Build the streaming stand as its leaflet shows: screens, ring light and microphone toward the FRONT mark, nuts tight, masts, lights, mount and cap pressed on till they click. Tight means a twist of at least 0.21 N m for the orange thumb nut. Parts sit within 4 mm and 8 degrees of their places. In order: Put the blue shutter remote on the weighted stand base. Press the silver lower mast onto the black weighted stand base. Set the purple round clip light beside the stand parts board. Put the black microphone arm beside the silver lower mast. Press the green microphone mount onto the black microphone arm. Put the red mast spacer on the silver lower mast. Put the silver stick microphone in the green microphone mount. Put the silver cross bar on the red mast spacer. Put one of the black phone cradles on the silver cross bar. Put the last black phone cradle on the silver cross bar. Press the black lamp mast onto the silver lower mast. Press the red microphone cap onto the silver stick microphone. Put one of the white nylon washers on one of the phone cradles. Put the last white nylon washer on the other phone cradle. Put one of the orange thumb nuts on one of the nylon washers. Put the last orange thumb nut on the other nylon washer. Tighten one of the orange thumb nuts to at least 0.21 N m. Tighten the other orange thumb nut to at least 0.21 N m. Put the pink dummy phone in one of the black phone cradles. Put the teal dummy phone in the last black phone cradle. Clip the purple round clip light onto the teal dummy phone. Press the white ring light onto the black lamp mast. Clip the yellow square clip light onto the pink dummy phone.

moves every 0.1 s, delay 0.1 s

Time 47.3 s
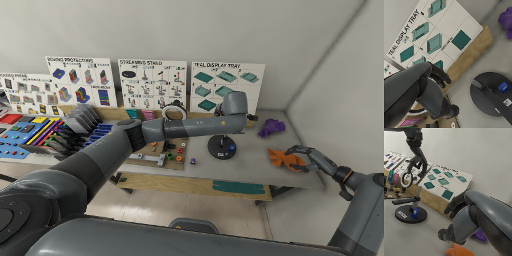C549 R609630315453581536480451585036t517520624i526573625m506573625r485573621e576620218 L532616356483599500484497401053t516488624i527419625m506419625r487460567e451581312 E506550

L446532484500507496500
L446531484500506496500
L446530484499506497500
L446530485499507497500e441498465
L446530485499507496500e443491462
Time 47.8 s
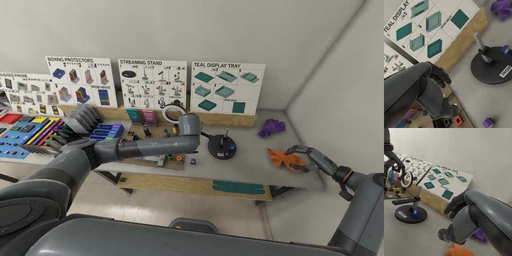C549 R609630315453581536480451585036t517520624i526573625m506573625r485573621e576620218 L503633349491600501471499404053t516488624i527419625m506419625r487460567e415590299 E506550

L448530485499506496500e449487461
L451528486499506496500
L457526489499505497500
L464524491499504497500
L474523493499503498500
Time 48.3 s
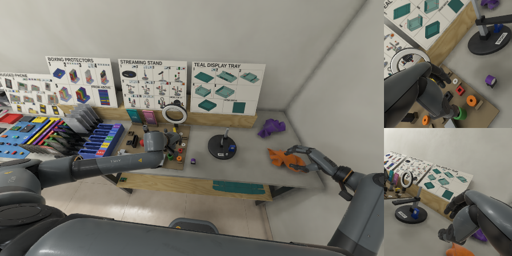C549 R609630315453581536480451585036t517520624i526573625m506573625r485573621e577620218 L476648342498600501460500409053t516488624i527419625m506419625r487460567e389583279 E506550

L482521495500502499500
L491517498
L497513499
L500507499
hold
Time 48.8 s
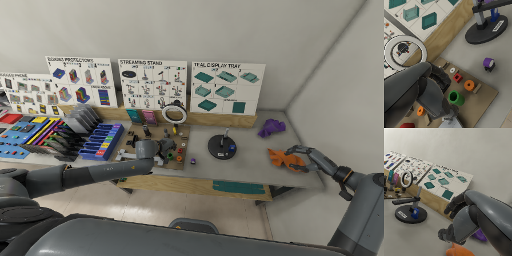C549 R609630315453581536480451585036t517520624i526573625m506573625r485573621e576620218 L469658340499600501457500410053t516488624i527419625m506419625r487460567e385582272 E506550

hold
L499509501t501497500i500503500m500503500
L499517502t501491500i499508500m500509500
L500517502t500488500i499512500m500512500
L501513500499500499500t500489500i499513500m500512500
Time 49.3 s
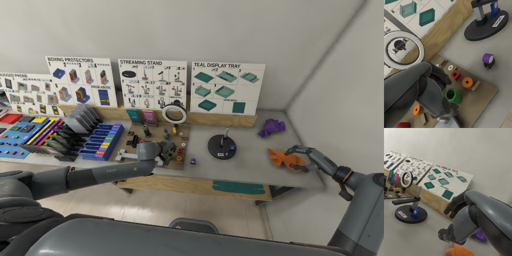C549 R609630315453581536480451585036t517520624i526573625m506573625r485573621e576620218 L469662340499600501457500410043t517483624i526424625m506424625r487460567e386585271 E506550

L500508500t500490500i499512500m500511500
L500503500500500500500t500491500i499507500m500506500
Lt501495499i500504499m500503499
Lt502480493i499510496m500509495r500500498
L499501500t504467486i499517493m500516492r500500497
